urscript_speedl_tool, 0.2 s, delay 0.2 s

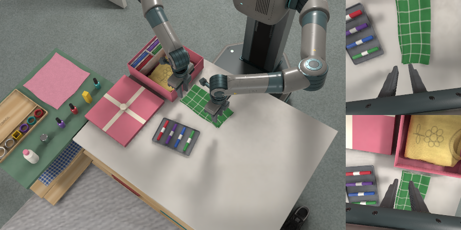R -72 1428 848, 0 100 0, 61 0 79, 30. L 77 1429 717, 0 100 0, 62 0 79, 30. Base. Camera 1527, -7 89 45, 100 8 0

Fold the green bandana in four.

speedl(in_tool([0.010, 0.007, -0.041, 0.00, 0.00, -0.16]), a=5) # right
rq_move(195) # right
speedl(in_tool([0.007, 0.011, 0.006, 0.00, 0.00, -0.26]), a=5) # left
rq_move(190) # left
set_base([0.000, 0.000, 0.00])
